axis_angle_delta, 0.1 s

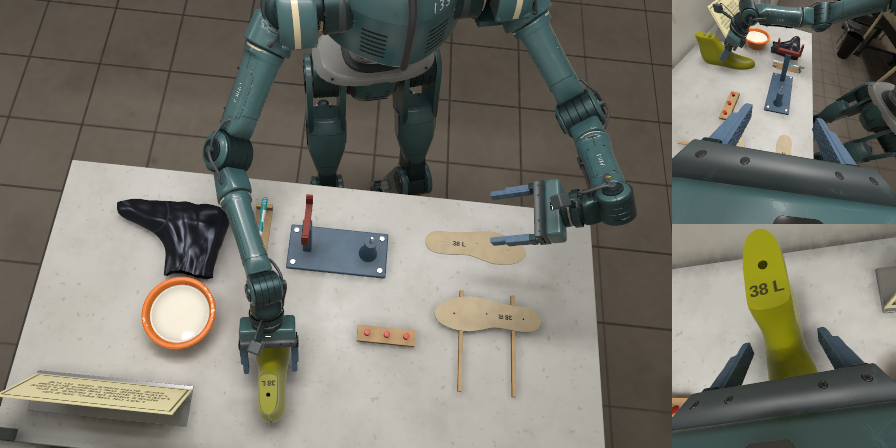R 672 -359 64, 58 -7 -81, -11 -99 1, 90. L 501 117 298, -22 -81 -55, -96 27 0, 85. Base. Camera 865 -302 1346, -35 10 -93, 17 98 4

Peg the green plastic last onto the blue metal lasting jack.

right position: 0.6 0.0 -1.9; rotation: -0.02 -0.98 0.21 0.1
left position: 0.0 0.0 0.0
base: 0.0 0.0 0.0
